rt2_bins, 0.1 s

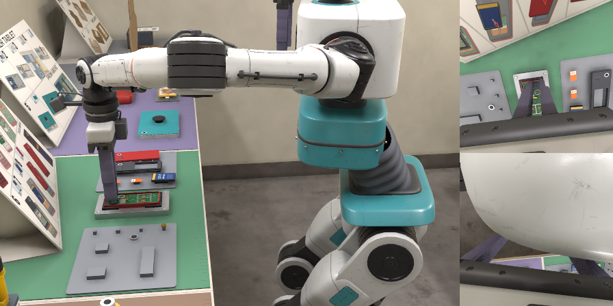R 185 -105 1059, 0 0 -100, 0 100 0, 128. L 509 275 837, 0 0 -100, 26 -97 0, 15. Base. Camera 88 1206 1371, 16 -90 -41, -99 -17 -1

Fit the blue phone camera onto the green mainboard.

0 128 128 128 128 128 128 0 127 129 131 128 128 128 224 128 128 128
